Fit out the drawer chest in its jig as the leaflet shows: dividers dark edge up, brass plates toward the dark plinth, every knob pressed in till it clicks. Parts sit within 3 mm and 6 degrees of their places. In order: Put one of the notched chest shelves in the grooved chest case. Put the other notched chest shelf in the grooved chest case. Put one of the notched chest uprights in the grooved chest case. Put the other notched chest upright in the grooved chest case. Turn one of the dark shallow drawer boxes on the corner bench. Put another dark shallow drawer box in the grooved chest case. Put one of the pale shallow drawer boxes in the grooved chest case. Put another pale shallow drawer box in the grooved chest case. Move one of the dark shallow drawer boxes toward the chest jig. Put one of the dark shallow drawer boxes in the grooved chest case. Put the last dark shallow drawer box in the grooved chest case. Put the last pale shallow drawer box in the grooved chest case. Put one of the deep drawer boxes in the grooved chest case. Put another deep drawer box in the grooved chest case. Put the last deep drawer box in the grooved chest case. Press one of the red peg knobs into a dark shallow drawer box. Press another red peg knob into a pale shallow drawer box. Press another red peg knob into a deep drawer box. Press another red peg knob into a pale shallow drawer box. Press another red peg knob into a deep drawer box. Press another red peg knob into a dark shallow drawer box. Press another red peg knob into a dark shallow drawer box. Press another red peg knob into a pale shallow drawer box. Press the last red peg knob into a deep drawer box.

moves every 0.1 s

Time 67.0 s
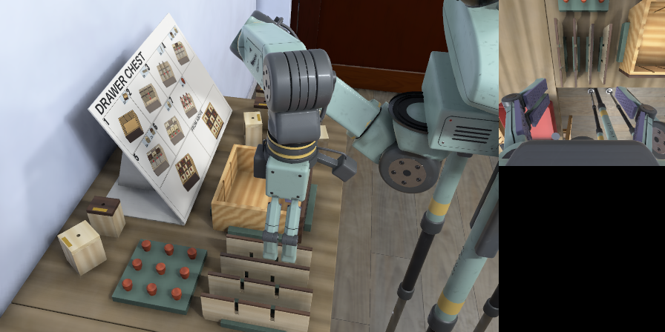C541 R514633365500600501520499598101e506600450

R480543476499500500460
R480542477499500501460
R483537480499500501460
R487527485499500501460
R492517491499500500460
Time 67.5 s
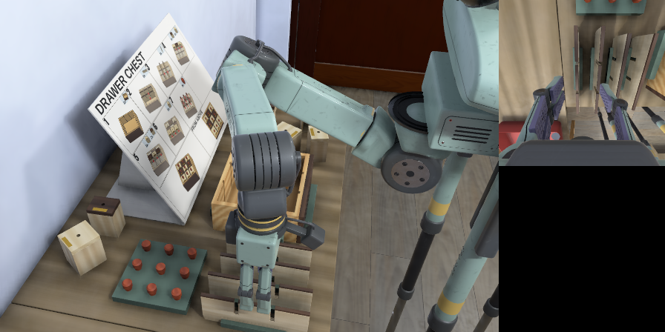C541 R506652355500600501520499598055e500608443

R496507496499500500464
hold
hold
R500500500
R500502500
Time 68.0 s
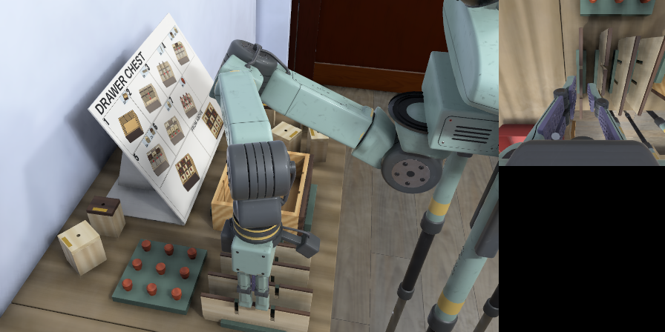C541 R505654354500600500519500598019e499609443

R499510500
R499519499
R499522499
R499518500
R499511500
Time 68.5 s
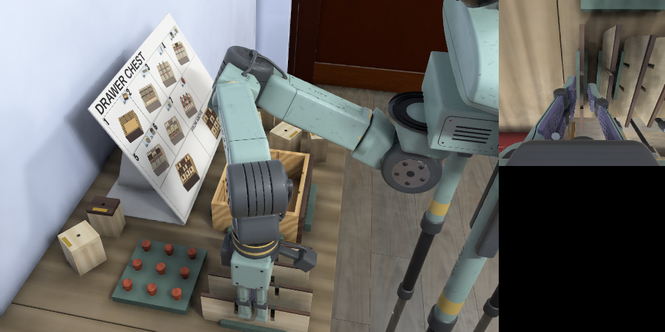C541 R504662353500600500519500598019e498613443

hold
hold
R501499500500500501481
hold
hold
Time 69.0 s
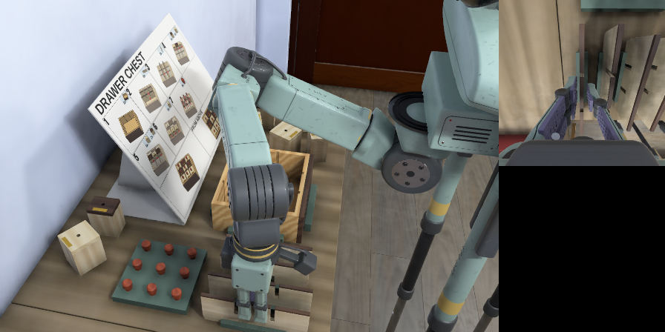C541 R504663353499600500520500598012e498613443

hold
hold
hold
hold
hold
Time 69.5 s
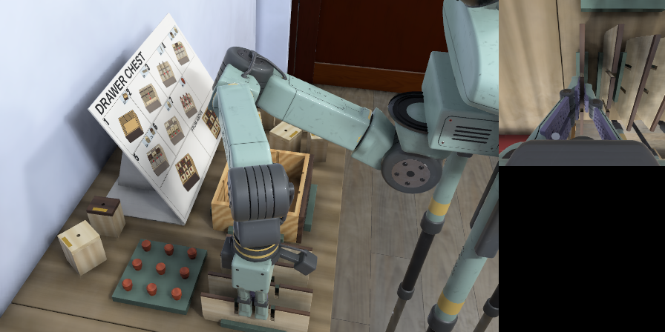C541 R504663353499600500520500598005e498613443

R500498500
R500489500
R500477500
R500464500
R500457500
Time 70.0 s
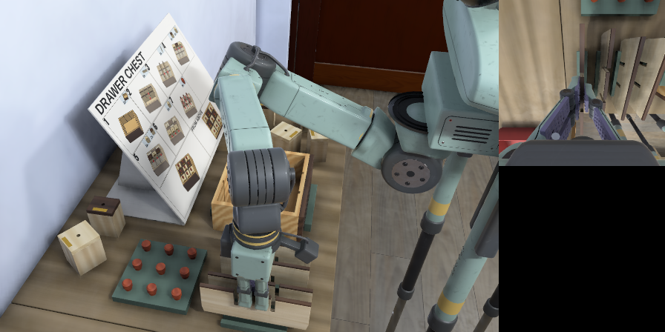C541 R504654353500600499520501598005e499609442

R500463500
R500475500
R500489500
hold
hold
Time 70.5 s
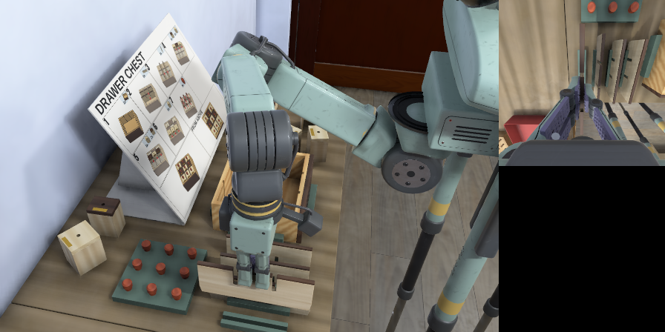C541 R504643353499600500520500598005e501605441

hold
hold
R501499510500506499500
R503498522500514499500
R504497539500524500500e517490540
R506497551501532500500e519497549
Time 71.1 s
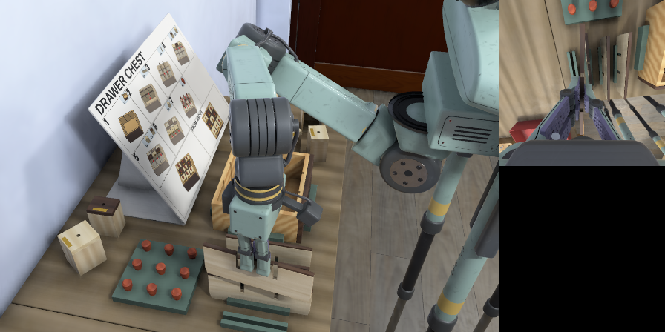C541 R505642362500600500538501593005e504603450

R508497561501538499500e522506556
R508497566501541499500e530506561
R508498567501542499500e542499562
R508498566501541499500
R508499567501542499500
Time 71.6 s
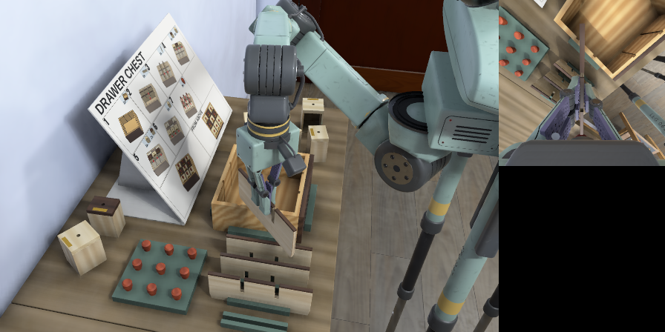C541 R509641394500600500589500546005e522604481

R508500567501542499500
R508501560501538500500
R506501552501533500500
R504504537501523499500
R502506522501513499500
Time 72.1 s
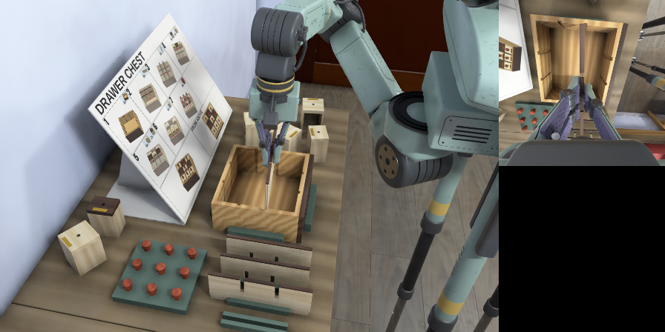C541 R512642423500600500599500486005e550607501

R501505509501506500500
hold
R500500500
hold
hold
R500503500
